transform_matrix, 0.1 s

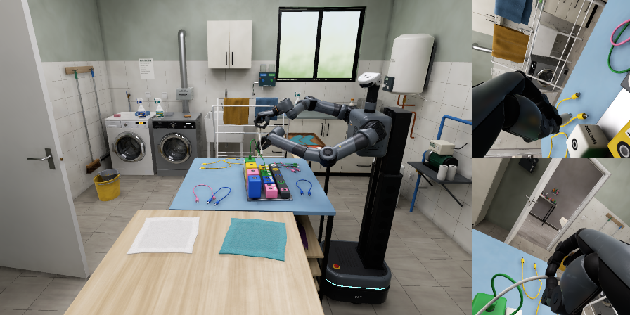R 721 24 319, 34 2 -94, 93 -16 33, 0, tips 18 36 108, 24 51 110, 6 45 64, -14 43 56. L 707 -19 150, 57 -7 -82, -7 99 -14, 0, tips 14 -41 124, 23 -47 124, 6 -51 125, -13 -48 121. Base. Camera 680 1746 736, 10 -94 -34, -99 -11 0
right matrix: 0.148 0.928 0.342 0.721 0.986 -0.164 0.019 0.024 0.073 0.334 -0.940 0.319; gripper: 0.000; thumb: 0.018 0.036 0.108; index: 0.024 0.051 0.110; middle: 0.006 0.045 0.064; ring: -0.014 0.043 0.056
left matrix: -0.819 -0.075 0.569 0.707 -0.140 0.987 -0.072 -0.019 -0.557 -0.139 -0.819 0.150; gripper: 0.000; thumb: 0.014 -0.041 0.124; index: 0.023 -0.047 0.124; middle: 0.006 -0.051 0.125; ring: -0.013 -0.048 0.121
base: 0.000 0.000 0.000

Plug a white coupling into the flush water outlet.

right matrix: 0.141 0.902 0.409 0.763 0.986 -0.167 0.027 0.024 0.092 0.399 -0.912 0.315; thumb: 0.019 0.049 0.102; index: 0.023 0.039 0.101; ring: -0.013 0.042 0.056
left matrix: -0.812 -0.075 0.579 0.750 -0.143 0.987 -0.072 -0.018 -0.566 -0.141 -0.812 0.149; thumb: 0.019 -0.062 0.115; index: 0.023 -0.037 0.120; middle: 0.006 -0.044 0.122; ring: -0.012 -0.048 0.121
